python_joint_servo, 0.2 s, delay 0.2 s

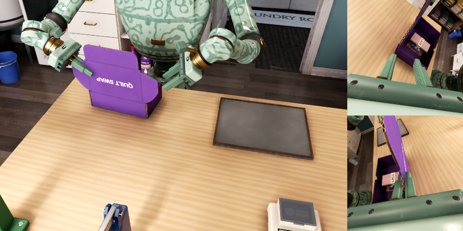R joints 33 34 -20 97 122 -94 -24, 483 -147 1033, 9 86 -50, 99 -14 -6, 2. L joints 42 25 -23 95 117 -113 2, 490 112 1035, 0 -73 -68, -96 -20 21, 39. Torso joints 389. Base. Camera 1326 295 1588, -76 -15 -63, -20 98 1
right.servo_j([0.584, 0.602, -0.346, 1.695, 2.129, -1.649, -0.419])
right.gripper.move(0.002)
left.servo_j([0.734, 0.444, -0.403, 1.658, 2.043, -1.969, 0.043])
left.gripper.move(0.039)
torso.move(0.389)
base.move(0.000, 0.000, 0.000)

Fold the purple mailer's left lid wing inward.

right.servo_j([0.585, 0.603, -0.347, 1.694, 2.128, -1.651, -0.417])
right.gripper.move(0.000)
left.servo_j([0.957, 0.275, -0.344, 1.025, 2.271, -2.176, -0.529])
